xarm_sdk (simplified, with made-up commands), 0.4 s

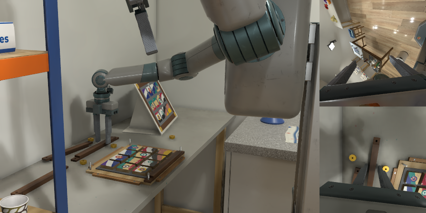R 678 -439 26, 0 0 -100, -99 17 0, 39. L 273 261 519, -41 65 -64, -1 -70 -71, 128. Base. Camera 35 999 539, 26 -94 -23, -96 -27 1
right.set_servo_cartesian([678.3, -439.1, 26.0, 179.9, -0.1, -99.5])
right.set_gripper_position(260)
left.set_servo_cartesian([273.2, 260.7, 518.8, -131.8, 17.2, 17.7])
left.set_gripper_position(850)
base.move(0.0, 0.0, 0.0)

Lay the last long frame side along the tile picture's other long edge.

right.set_servo_cartesian([677.9, -439.6, 19.6, 179.8, -0.1, -99.5])
right.set_gripper_position(1)
left.set_servo_cartesian([273.4, 260.9, 518.7, -131.8, 17.2, 17.7])
base.move(0.0, -0.1, 0.0)
